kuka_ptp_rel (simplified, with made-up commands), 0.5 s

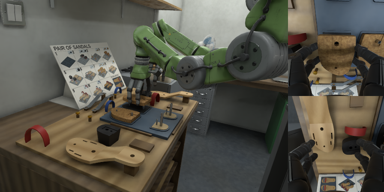R joints 8 -16 71 61 113 156 16, 481 -259 113, 0 0 -100, 2 100 0, 95, tips 19 -56 147, 18 55 147, -18 55 147, -18 -56 147. L joints -33 7 47 56 124 142 67, 483 -63 75, 1 0 -100, 2 100 0, 77, tips 18 47 147, 18 -46 147, -18 -45 147, -18 46 147. Torso joints 766. Base. Camera 155 671 365, 36 -87 -33, -91 -41 7

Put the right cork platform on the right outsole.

R: GRIP(95.8)
L: PTP_REL {A1 0.20, A2 0.65, A3 -1.10, A4 -0.32, A5 0.82, A6 -0.62, A7 0.39}
L: GRIP(62.5)
